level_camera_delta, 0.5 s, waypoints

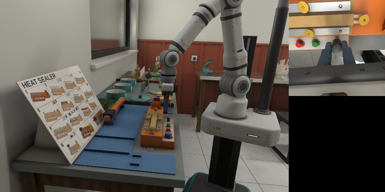R 107 302 889, -1 100 0, 7 0 100, 20. Base. Camera 1201, 1 27 96, 100 -3 0

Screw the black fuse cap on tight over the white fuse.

R516518498500480500480 B500500500
